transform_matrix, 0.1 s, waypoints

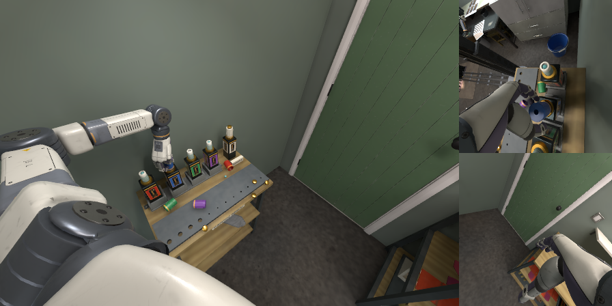R 427 -456 392, 0 0 -100, 100 0 0, 96, tips 15 -12 123, 21 106 124, 4 106 125, -13 107 122, -28 104 102. L 398 548 231, 35 14 -93, 87 33 37, 48, tips 15 -15 124, 24 -78 126, 6 -78 125, -10 -42 57, -22 -41 52. Base. Head 32 44. Camera 120 43 765, 61 38 -69, 53 -85 0
right matrix: 0.000 1.000 0.000 0.427 1.000 0.000 0.000 -0.456 0.000 0.000 -1.000 0.392; gripper: 0.096; thumb: 0.015 -0.012 0.123; index: 0.021 0.106 0.124; middle: 0.004 0.106 0.125; ring: -0.013 0.107 0.122; little: -0.028 0.104 0.102
left matrix: -0.358 0.866 0.349 0.398 0.934 0.331 0.137 0.548 0.003 0.375 -0.927 0.231; gripper: 0.048; thumb: 0.015 -0.015 0.124; index: 0.024 -0.078 0.126; middle: 0.006 -0.078 0.125; ring: -0.010 -0.042 0.057; little: -0.022 -0.041 0.052
base: 0.000 0.000 0.000
head: 0.559 0.768

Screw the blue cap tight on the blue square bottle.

left matrix: -0.707 0.657 0.263 0.398 0.708 0.654 0.267 0.548 0.003 0.375 -0.927 0.231; index: 0.024 -0.078 0.125; ring: -0.010 -0.041 0.060; little: -0.022 -0.040 0.055
